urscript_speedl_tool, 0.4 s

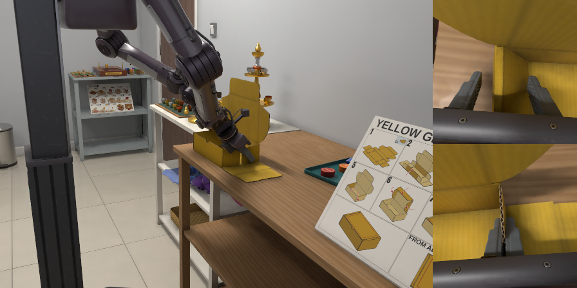R 125 432 1297, 59 75 30, 45 0 -89, 2. L 22 413 1486, 52 84 16, 41 -8 -91, 60. Base. Camera 456, 1 28 96, 100 -2 0

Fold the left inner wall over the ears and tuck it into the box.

speedl(in_tool([0.000, 0.000, 0.000, 0.00, 0.00, 0.00]), a=5) # right
rq_move(255) # right
speedl(in_tool([0.001, -0.025, 0.013, 0.64, 0.13, -0.01]), a=5) # left
rq_move(116) # left
set_base([0.000, 0.000, 0.000])
